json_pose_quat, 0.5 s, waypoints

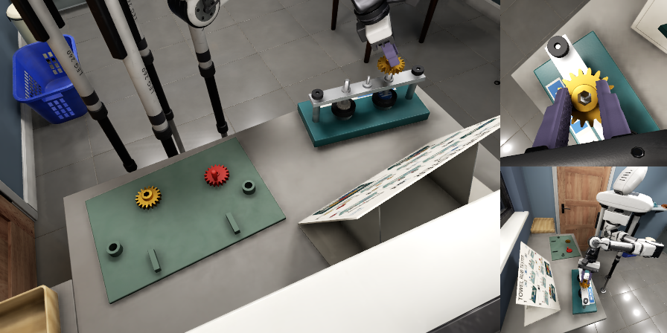R 743 27 1008, 46 14 -88, 27 -96 -1, 26. Camera 770 -746 1580, -31 51 -80, 91 39 -10
{"arm": {"position": [0.743, 0.027, 1.008], "rotation": [0.037, -0.960, -0.130, -0.247], "gripper": 0.026}}

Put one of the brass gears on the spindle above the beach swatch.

{"arm": {"position": [0.746, 0.030, 0.981], "rotation": [0.037, -0.959, -0.130, -0.248], "gripper": 0.000}}
